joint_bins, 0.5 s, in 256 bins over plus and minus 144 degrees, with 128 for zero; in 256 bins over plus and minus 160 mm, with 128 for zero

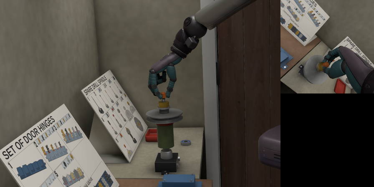R joints -2 14 12 106 35 36 -64, 493 185 251, 0 0 -100, 60 80 0, 8, tips 14 35 124, 26 58 125, 6 58 125, -9 40 59, -21 39 54. Torso joints 674. Base. Camera -563 1080 559, 78 -59 -21, -61 -79 -7

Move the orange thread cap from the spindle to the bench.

128 128 128 127 127 129 129 0 127 118 133 129 133 131 129 133 131 128 129 126 128 129 126 128 128 128 128
